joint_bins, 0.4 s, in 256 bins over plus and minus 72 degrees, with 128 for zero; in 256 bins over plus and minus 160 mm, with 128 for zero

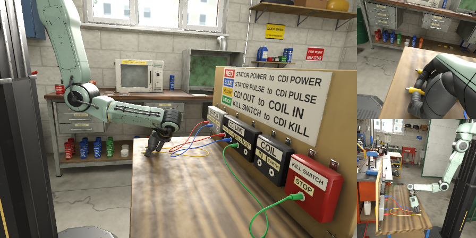R joints 16 4 81 38 -107 -80, 381 35 -3, -41 10 -91, 24 97 0, 0, tips 23 41 128, 25 66 130, 8 52 83, -13 48 74. Torso joints 757. Base. Camera 337 -809 395, 21 94 -26, 98 -20 4

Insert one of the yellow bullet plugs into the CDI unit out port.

128 128 130 128 127 129 0 129 130 127 129 125 127 128 128 125 128 129 125 128 128 128 128
